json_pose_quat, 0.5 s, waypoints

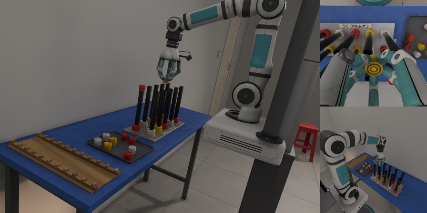R 453 -7 309, 0 0 -100, 81 58 0, 25, tips 0 -19 145, 19 -6 145, 12 17 145, -12 17 146, -19 -6 145. Base. Camera -24 1056 475, 40 -88 -26, -88 -45 17
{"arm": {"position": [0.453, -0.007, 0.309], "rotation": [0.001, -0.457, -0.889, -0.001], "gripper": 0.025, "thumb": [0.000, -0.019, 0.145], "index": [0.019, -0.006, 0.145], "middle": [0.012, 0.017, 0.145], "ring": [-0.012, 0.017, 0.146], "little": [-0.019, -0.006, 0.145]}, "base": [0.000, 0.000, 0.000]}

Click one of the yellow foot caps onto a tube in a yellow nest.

{"arm": {"position": [0.457, -0.022, 0.302], "rotation": [-0.002, -0.457, -0.889, 0.002], "gripper": 0.011, "thumb": [0.000, 0.008, 0.126], "index": [-0.019, 0.006, 0.113], "middle": [-0.011, -0.015, 0.114], "ring": [0.012, -0.016, 0.113], "little": [0.018, 0.007, 0.114]}}
